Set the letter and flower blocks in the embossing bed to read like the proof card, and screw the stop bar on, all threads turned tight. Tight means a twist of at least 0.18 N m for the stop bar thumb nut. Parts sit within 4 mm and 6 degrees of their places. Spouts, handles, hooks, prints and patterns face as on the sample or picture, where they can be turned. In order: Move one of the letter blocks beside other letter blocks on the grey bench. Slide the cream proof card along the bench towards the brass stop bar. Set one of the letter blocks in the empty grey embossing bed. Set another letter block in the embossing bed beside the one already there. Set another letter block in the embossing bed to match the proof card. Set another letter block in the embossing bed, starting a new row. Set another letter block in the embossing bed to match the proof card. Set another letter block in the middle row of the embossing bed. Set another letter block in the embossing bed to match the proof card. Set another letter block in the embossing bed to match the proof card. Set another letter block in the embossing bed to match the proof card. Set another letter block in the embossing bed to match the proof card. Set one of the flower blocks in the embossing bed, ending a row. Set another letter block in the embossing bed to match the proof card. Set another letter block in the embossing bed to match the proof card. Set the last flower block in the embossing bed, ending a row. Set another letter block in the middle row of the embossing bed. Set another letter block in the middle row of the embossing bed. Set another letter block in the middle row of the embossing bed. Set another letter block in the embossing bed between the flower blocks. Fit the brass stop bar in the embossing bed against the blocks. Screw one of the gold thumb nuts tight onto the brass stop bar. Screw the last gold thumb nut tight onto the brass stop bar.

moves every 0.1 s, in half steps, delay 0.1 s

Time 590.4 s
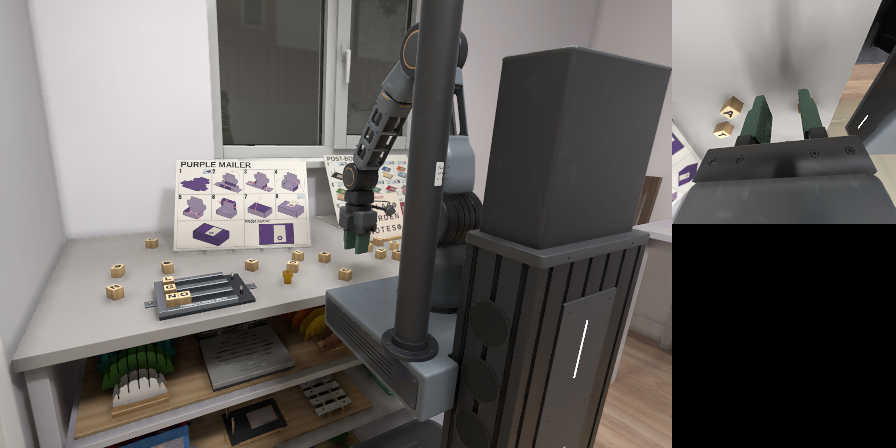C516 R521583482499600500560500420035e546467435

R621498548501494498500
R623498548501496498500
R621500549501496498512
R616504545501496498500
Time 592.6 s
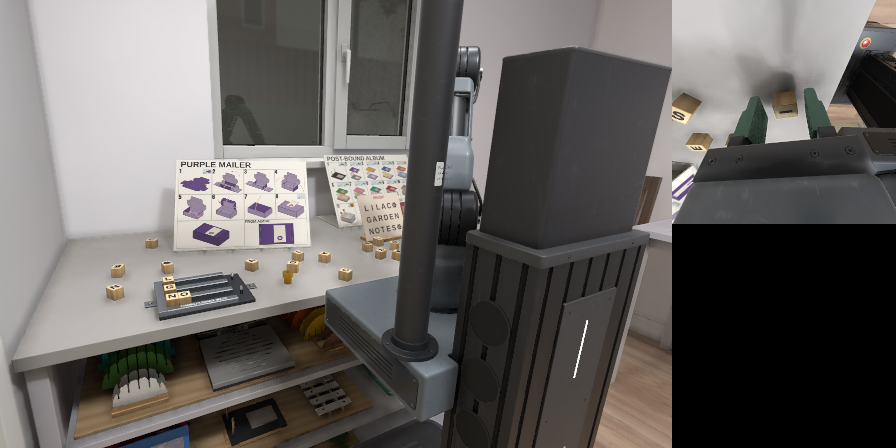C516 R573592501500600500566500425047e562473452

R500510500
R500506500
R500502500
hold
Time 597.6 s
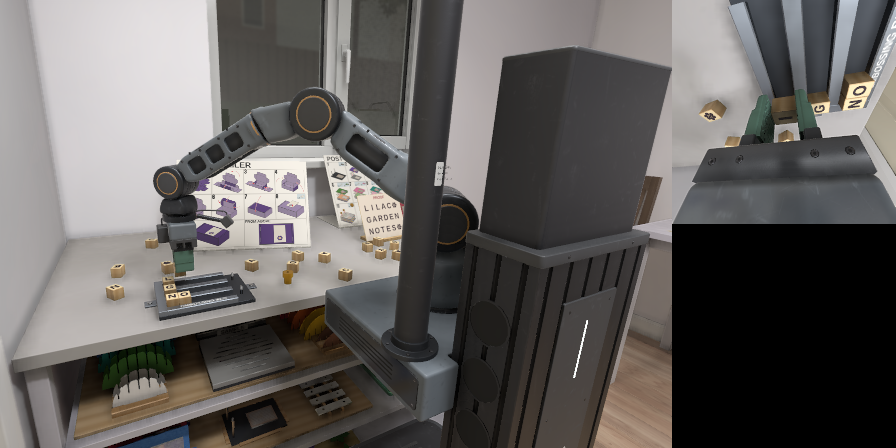C516 R417584444500600500547500412028e492498431

R501508503499500502500
R500516504498502504500
R500522504
R501524503
R499524502
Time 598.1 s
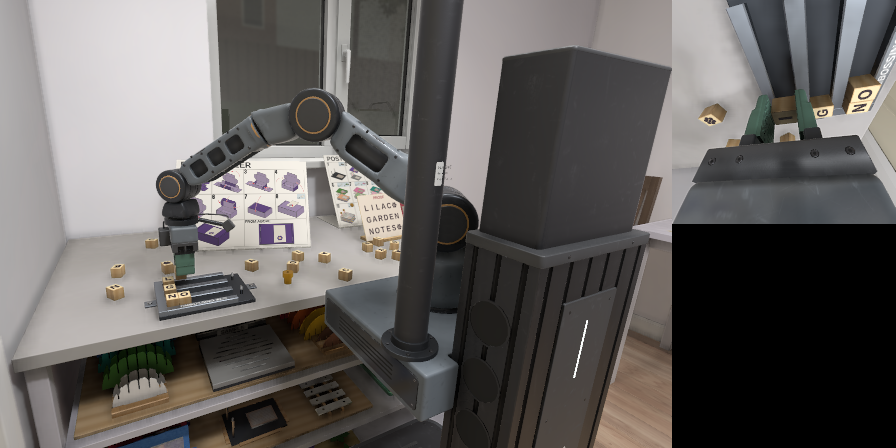C516 R417586445499600499546500411028e492498431

R499522502
R500516500
R500516500
R498516499
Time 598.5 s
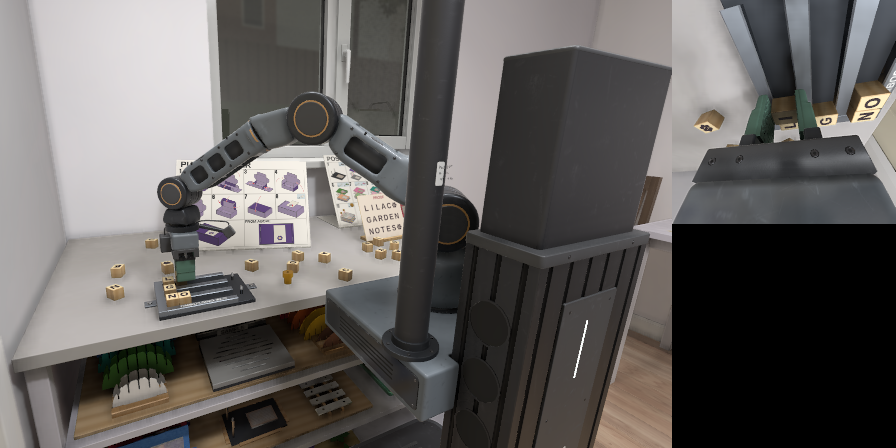C516 R417590445498600500546500411028e491500432

R496514500
R494502499
hold
hold
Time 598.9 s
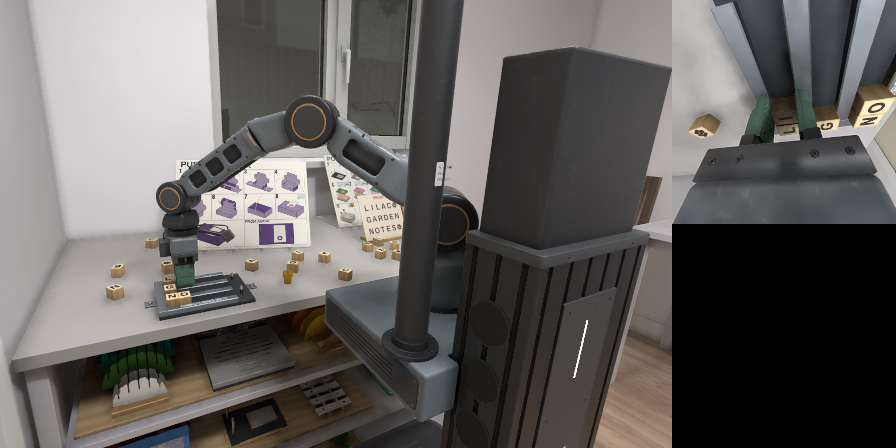C516 R416592444499600499546500411028e490501432

hold
R497500501499500502510
R497500501500500500507
hold
hold
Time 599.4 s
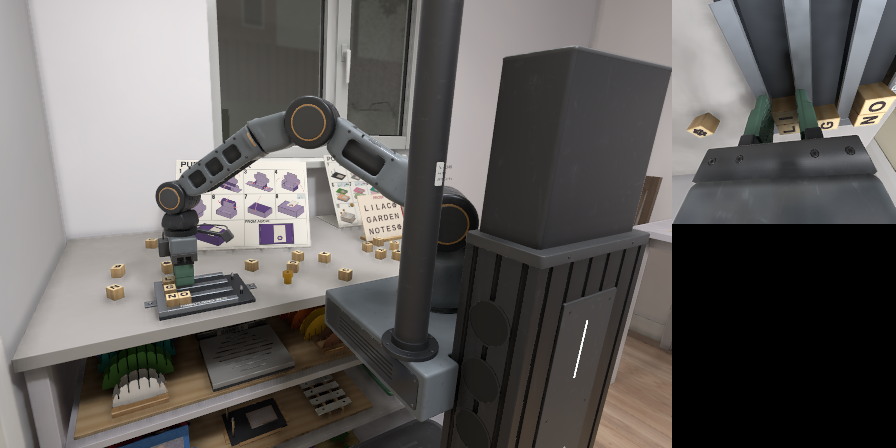C516 R416592444499600499546500411030e490501432

R502498501
hold
hold
hold
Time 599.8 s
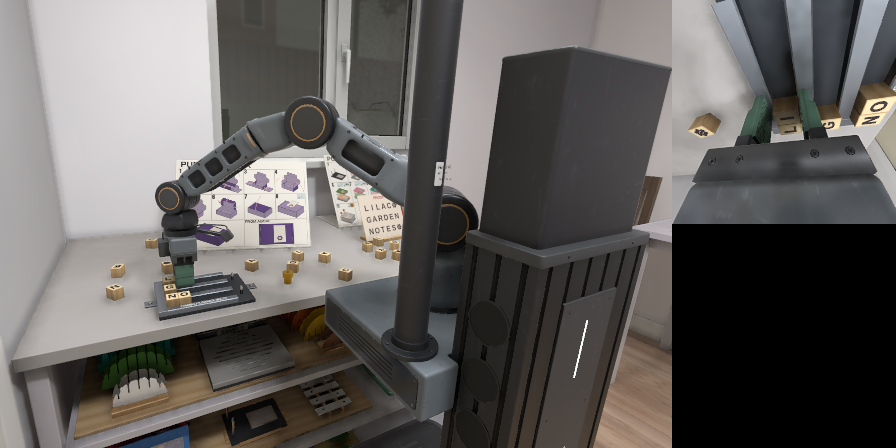C516 R416592445499600499546500411035e490501432

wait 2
R500488500
R500474500
R504462502
R508458506500498500500
R525468517500494500500
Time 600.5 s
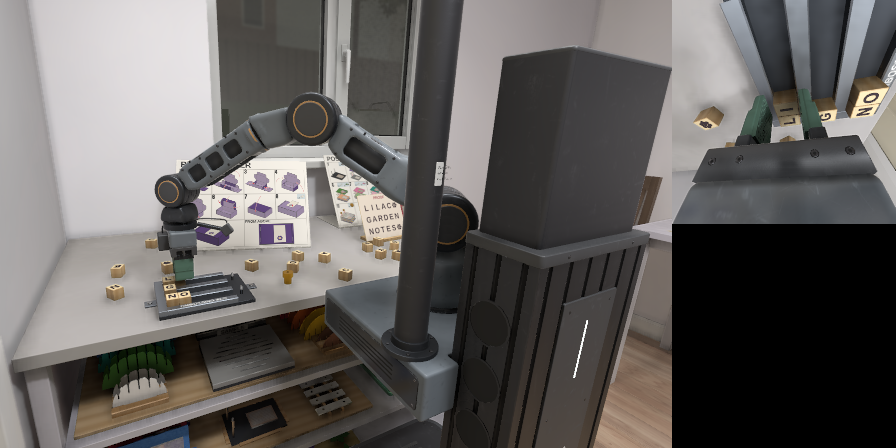C516 R416587445499600499546500411035e491499431

R544482528500490500500
R569494542500484500500
R587498555500480500500
R602500565500478500500
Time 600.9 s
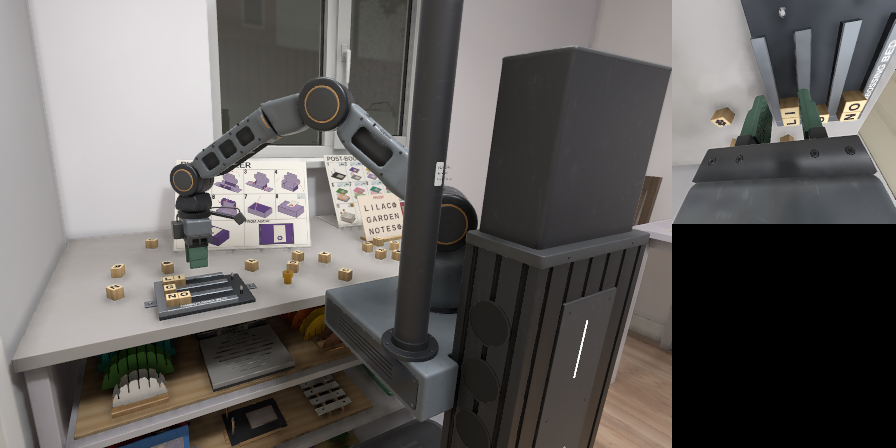C516 R425583450499600499552500415035e497492433

R607500567500476500500
R613500570500476500500
R613498570503474499500
R614498573503474499500
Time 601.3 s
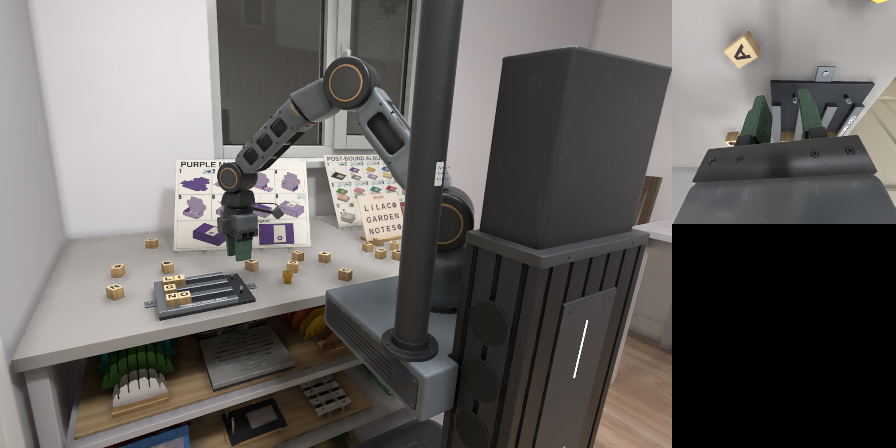C516 R447583464499600499566500425035e510482438

R612500572501474498500
R614500573500476500500
R611500569500476500512
R604502566501476498500
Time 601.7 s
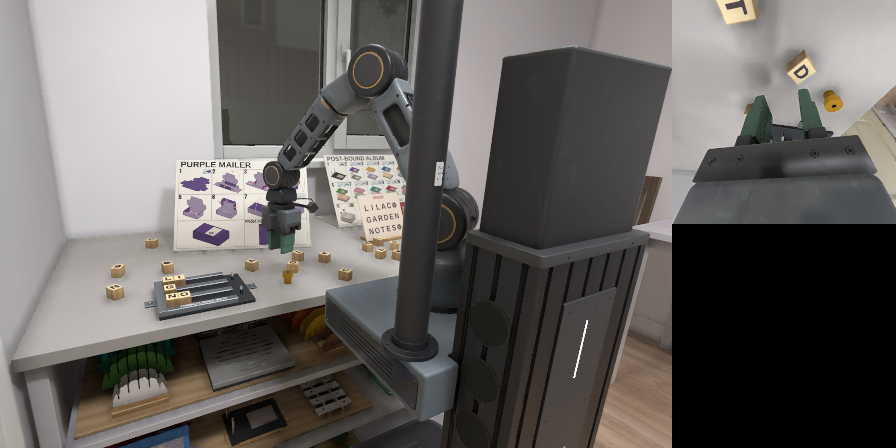C516 R468583477499600499578500437035e523476443

R595506561501478498500
R576510550501482498500
R558514537501488498500
R533518523501492498500
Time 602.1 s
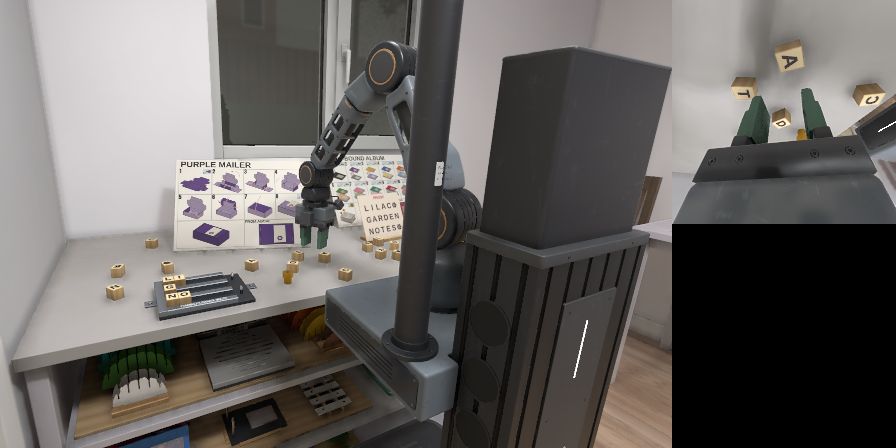C516 R491584491499600499587501452046e531474447

R516518512
R505514504
R501508503
R500504500
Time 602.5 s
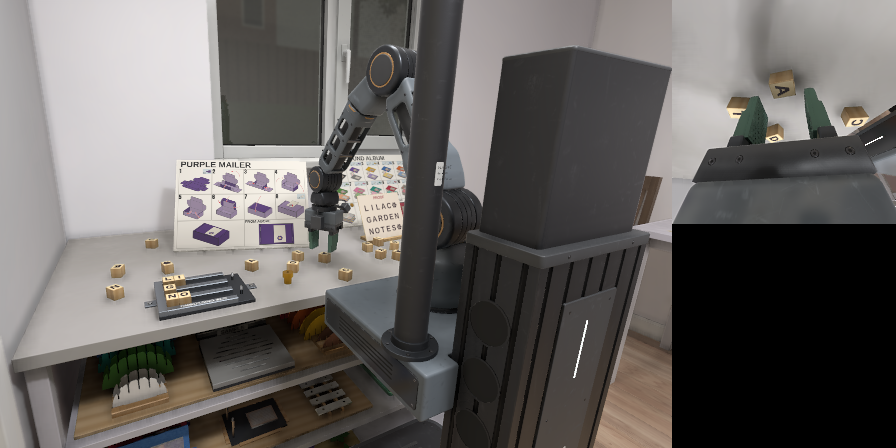C516 R495587494500600499589500455047e531475449

hold
R500500500
hold
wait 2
R500506500500498500500
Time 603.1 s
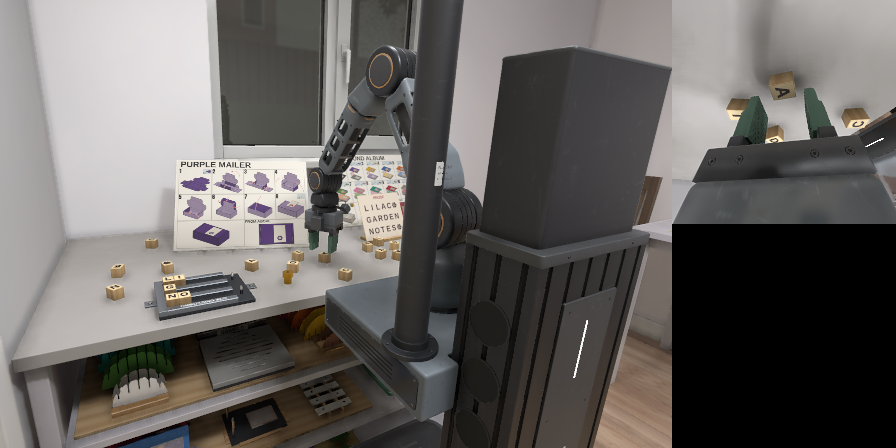C516 R495588494500600500589500455047e531475450

R500512500
R500518500500498500500
R500520500502498501500
R500520500
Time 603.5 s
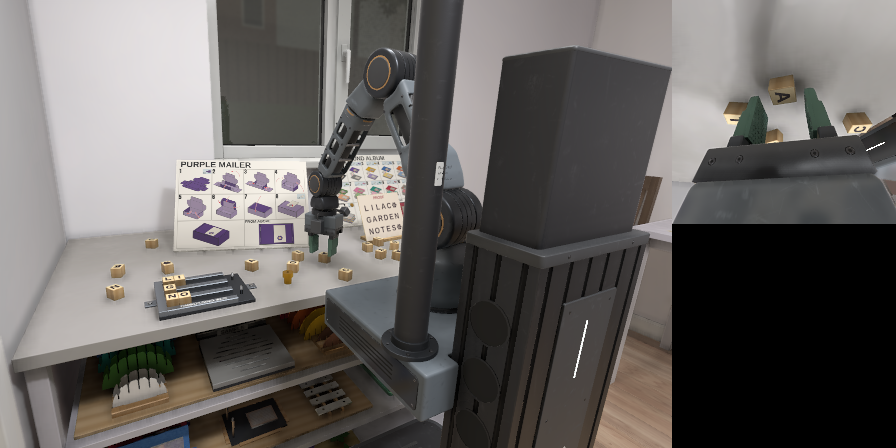C516 R495591494500600500590500456047e530476451

R500516500500500500476
R502512501
R502506501
R500504500
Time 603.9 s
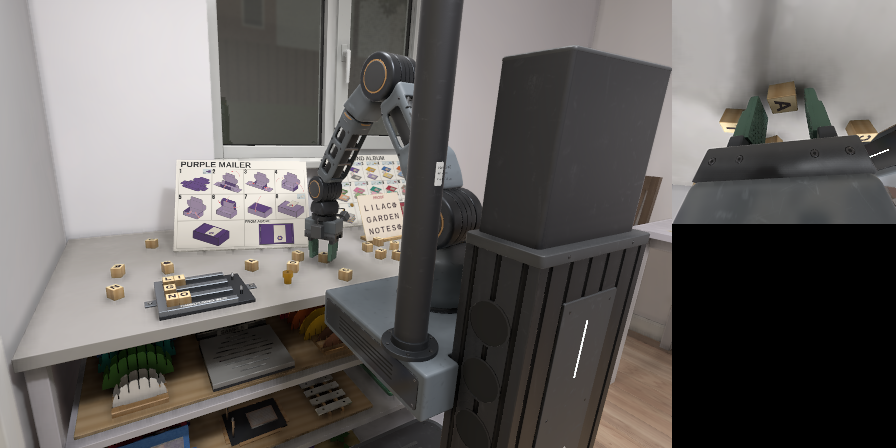C516 R496594494500600500590500456047e528477453

hold
R500500500
hold
hold
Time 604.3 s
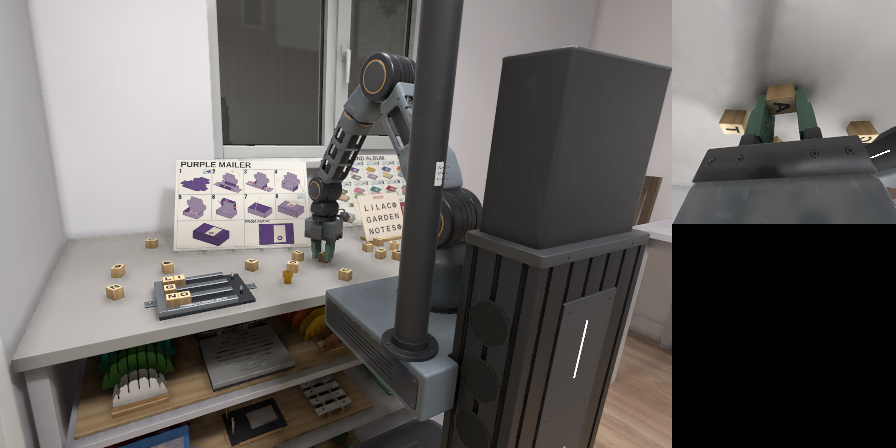C516 R495594494499600500590500456028e528477453

hold
R500482500
R500460500
R496440498500498500500
R494432495500494500500
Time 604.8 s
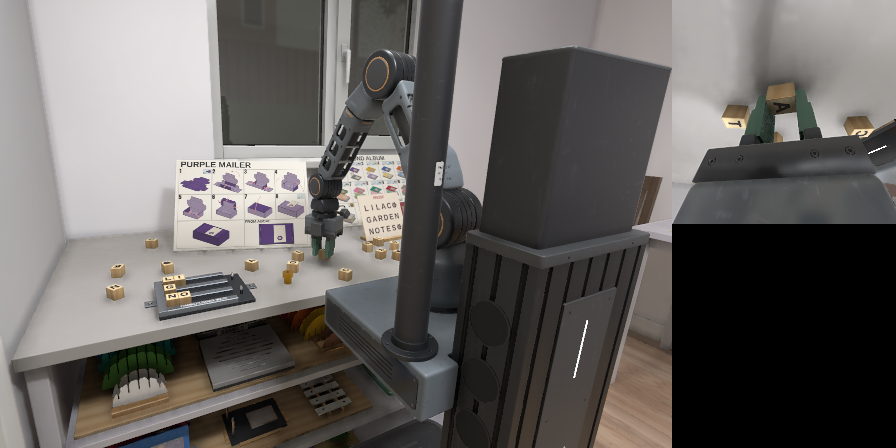C516 R496590494499600500590501456028e530476451

R483448485500482500500
R470472474500470500500
R452490461500452500500
R438496450500440500500
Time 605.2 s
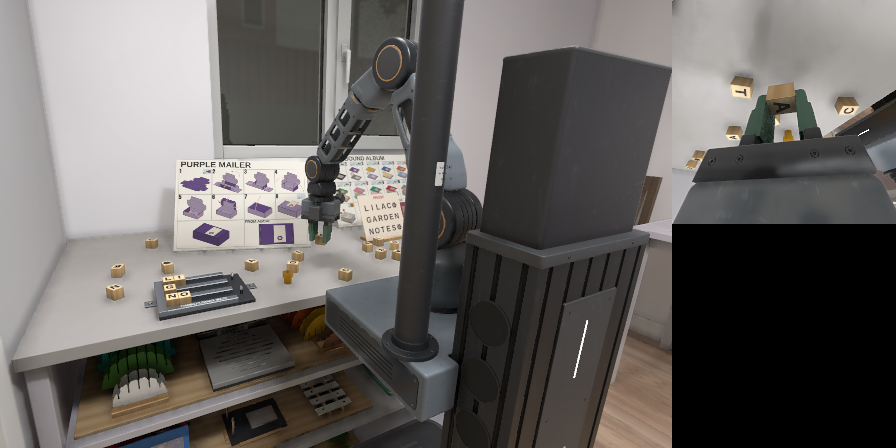C516 R492580491500600500595501467028e533472444

R427500440500430500500
R422502436500424500500
R421500433500422500500
R421498433500422500500
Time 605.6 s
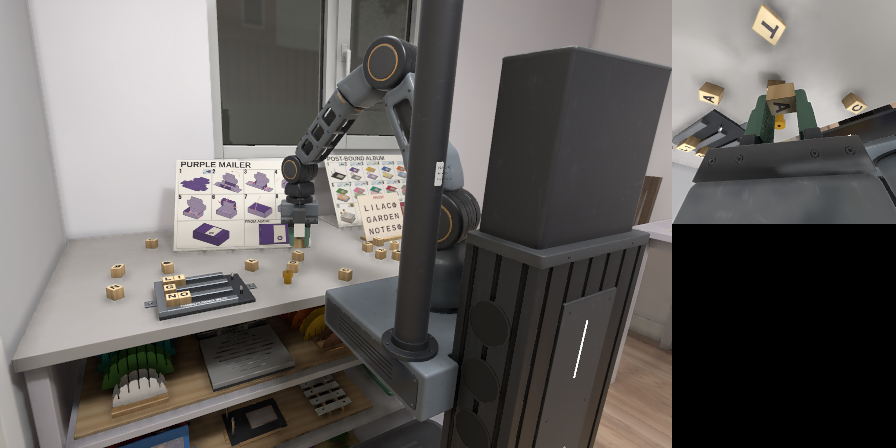C516 R477579479500600501599500516028e528473441

R419498434499420502500
R420500435499420502500
R419500432499420502500
R421500433500422500500
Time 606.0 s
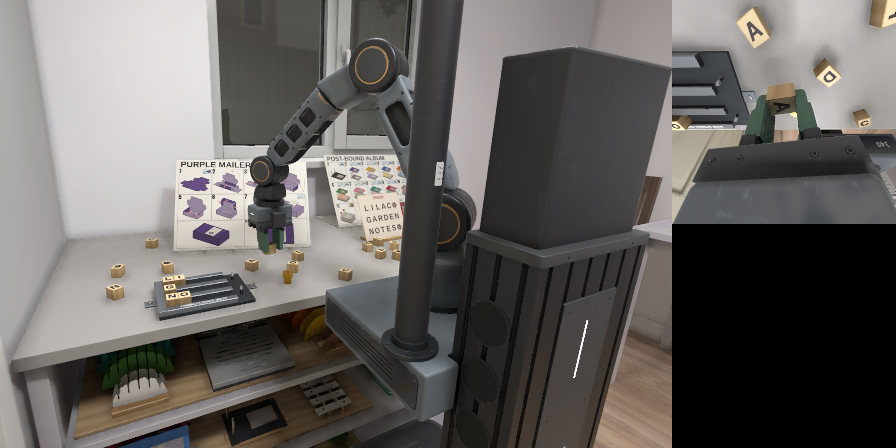C516 R461579465500600501574500568028e520475437

R419498434500422500500
R419500434498422499500
R419500434497420501500
R420500435499422502500
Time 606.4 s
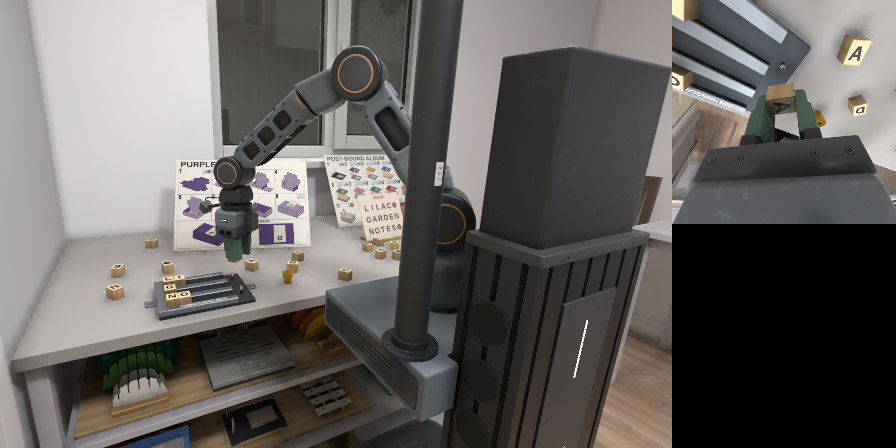C516 R444579451500600501525499597028e510480432

R428500438499426502500
R434504444500432500500
R446510456500446500500
R460514467499460502500
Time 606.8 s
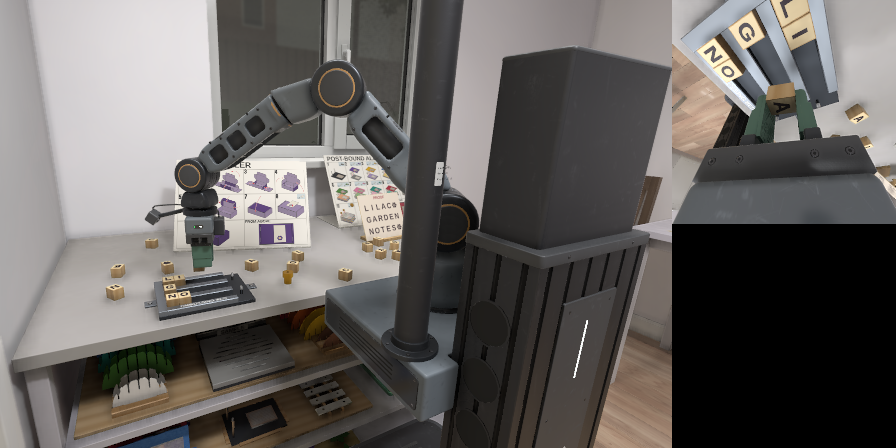C516 R428579438500600500472500596028e501487428

R478516481499478502500
R489516490499490502500
R496514498
R499508502
